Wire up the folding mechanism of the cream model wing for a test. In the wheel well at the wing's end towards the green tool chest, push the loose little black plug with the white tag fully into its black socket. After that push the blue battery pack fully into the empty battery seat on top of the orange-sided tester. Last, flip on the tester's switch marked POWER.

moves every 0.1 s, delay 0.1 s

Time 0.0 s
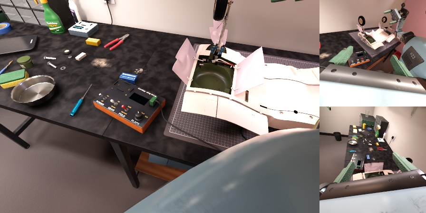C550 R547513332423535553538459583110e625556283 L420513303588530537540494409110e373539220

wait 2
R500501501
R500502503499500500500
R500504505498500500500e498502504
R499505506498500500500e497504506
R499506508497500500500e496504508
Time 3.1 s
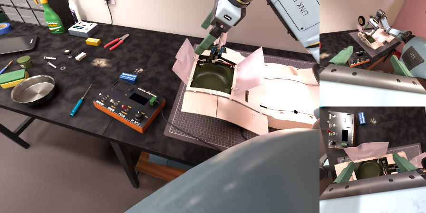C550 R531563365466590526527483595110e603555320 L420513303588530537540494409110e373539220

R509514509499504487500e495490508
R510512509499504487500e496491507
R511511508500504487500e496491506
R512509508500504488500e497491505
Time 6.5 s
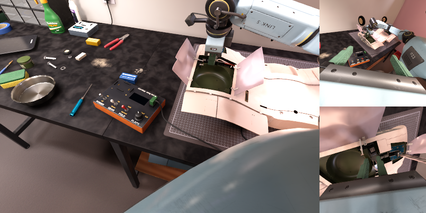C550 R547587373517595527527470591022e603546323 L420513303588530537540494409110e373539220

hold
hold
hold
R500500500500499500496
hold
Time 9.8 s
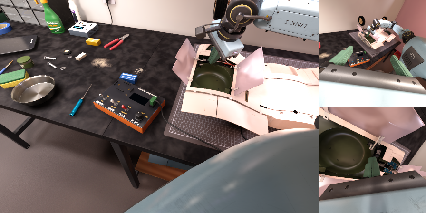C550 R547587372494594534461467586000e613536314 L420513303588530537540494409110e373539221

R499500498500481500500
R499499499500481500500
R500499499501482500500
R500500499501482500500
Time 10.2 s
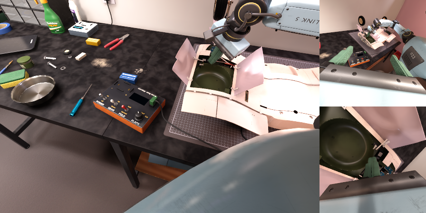C550 R546587372486594532441466574000e616532311 L420513303588530537540494409110e373539221

R501500499500482500500
R501501500500482500500
R501501500500481500500
R501501500500481500500
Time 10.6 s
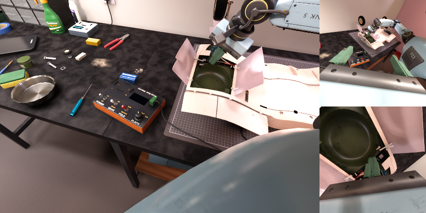C550 R547587371477593527422466552000e617529309 L420513303588530537540494409110e373539220

R501500500500482500500
R502501500500482500500
R502501500500481500500
R502501500500481500500
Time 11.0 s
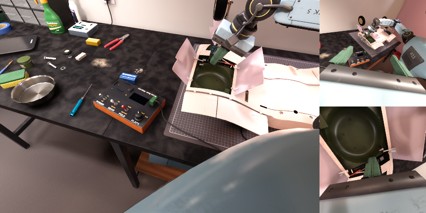C550 R547587371471593521412465532000e617528308 L420513303588530537540494409110e373539220

R501500499500482500500
R502500499500482500500
R502501500500481500500
R502501500500481499500
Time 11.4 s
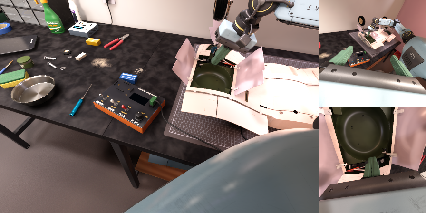C550 R549588371466593510406465504000e617529309 L420513303588530537540494409110e373539221

R502501500500482499500
R502501499500482500500
R502501499500484500500
R502501500500486500500
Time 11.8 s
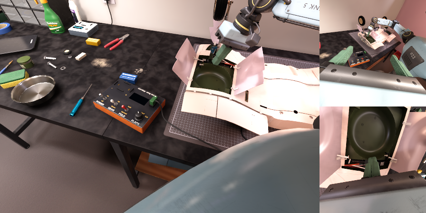C550 R549588371465593502408465482000e616532311 L420513303588530537540494409110e373539220

R502501500500490500500
R502500500500494500500
R500500500500497500500
R500500500
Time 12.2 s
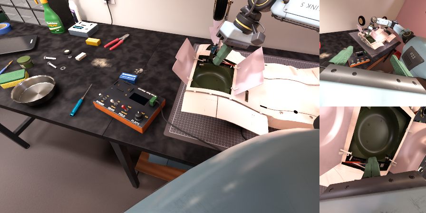C550 R550588371464593496412465468000e614534312 L420513303588530537540494409110e373539220

R500500500
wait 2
R499500500500502500500
R499500499500506499500
R498499499500510499500
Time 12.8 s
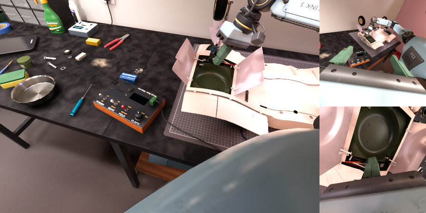C550 R550588371464593496412465468000e614534312 L420513303588530537540494409110e373539220

R498499498501514499500
R498499498500517499500
R497498497500518499500
R497498498500518499500
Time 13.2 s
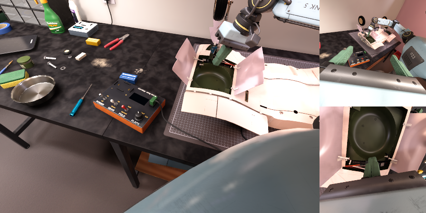C550 R549588370466594503407467485000e616531310 L420513303588530537540494409110e373539221

R497499498500518499500
R497499497500519499500
R497498497500519499500
R498498498500517499500
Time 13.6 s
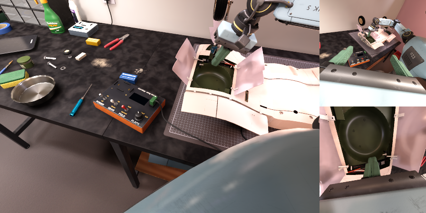C550 R548587369470595511405469508000e617529309 L420513303588530537540494409110e373539220

R498499498500514499500
R499499498500510499500
R499499499500507499528
hold
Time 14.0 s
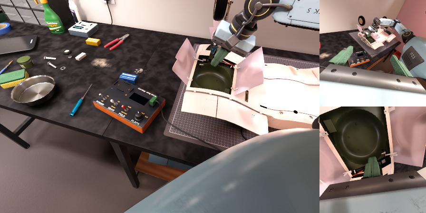C550 R547587368475595518410470531000e617528308 L420513303588530537540494409110e373539220

hold
hold
hold
hold
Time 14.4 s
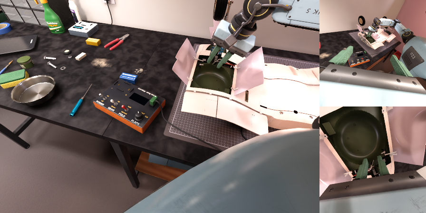C550 R547587368476595519411471534028e617528308 L420513303588530537540494409110e373539220

hold
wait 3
R500493499
R501486499500501500500
R501487500500506499500
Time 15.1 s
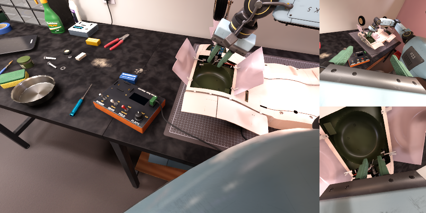C550 R547585368476595519411471534028e617528308 L420513303588530537540494409110e373539220

R501493501500511499500
R499497502500514499500
R499500503501516498500
R500501503501518497500
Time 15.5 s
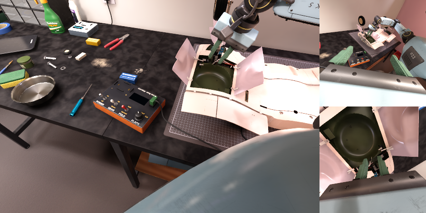C550 R547582368481596523417472548028e617529309 L420513303588530537540494409110e373539220

R500500503501518497500
R500500502500518498500
R500501502500518498500
R500500502501518498500
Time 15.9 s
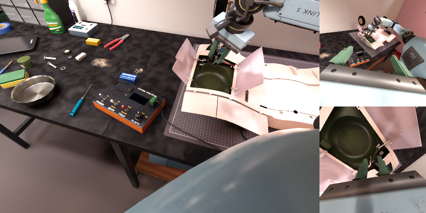C550 R547582369491596527430475566028e614533312 L420513303588530537540494409110e373539220

R500500502501518498500
R500500502501518498500e491508510
R500500502500518497500
R500500502500518497500
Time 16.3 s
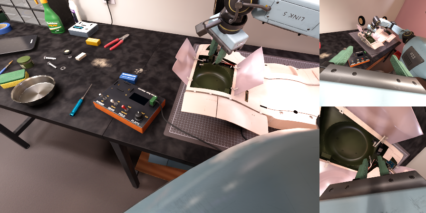C550 R547582370501596529449476583028e611538316 L420513303588530537540494409110e373539220

R500501501500518498500
R500500501501518498500
R500500501501518498500
R500501501501518497500
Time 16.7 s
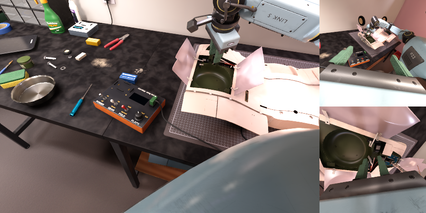C550 R547582371514595527475477594028e605542321 L420513303588530537540494409110e373539221

R500500502501518497500
R500500501500517498500e488504509
R500500500500517498500
R499500500501518498500e488498509
